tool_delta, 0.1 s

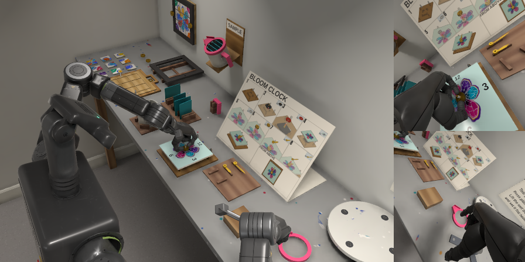R 173 846 575, 0 100 0, 56 0 83, 61, tips 15 -5 125, 15 99 125, 6 43 74, -10 41 65, -21 39 59. L -49 942 1062, -1 100 0, -79 -1 -61, 8, tips 18 -30 107, 18 -63 108, 7 -44 64, -10 -41 57, -22 -41 52. Base. Camera 979, 0 63 78, 100 0 0

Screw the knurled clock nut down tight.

R500500500500500500501t500499500i500500499m500500500r500500499l500500500 L500499501500500544492t501486493i503514493m500499499r500500500l500500500 B500500500
